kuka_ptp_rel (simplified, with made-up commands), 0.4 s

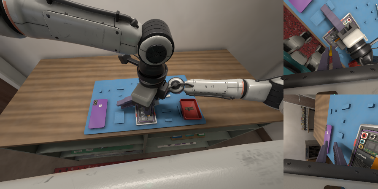R joints 63 43 -93 106 -60 23 -153, 408 51 55, 5 90 -44, -2 -44 -90, 20. L joints 109 2 -101 104 106 -76 152, 327 -60 131, 0 -1 -100, 82 -57 0, 10. Torso joints 396. Base. Head -8 54. Camera 142 -10 495, 58 -8 -81, -13 -99 0

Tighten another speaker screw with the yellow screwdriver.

R: PTP_REL {A1 0.03, A2 0.03, A3 -0.04, A4 0.07, A5 -0.04, A6 -0.05, A7 0.04}
L: PTP_REL {A1 0.35, A2 0.00, A3 0.48, A4 -0.10, A5 0.44, A6 -0.44, A7 -0.05}
L: GRIP(0.0)
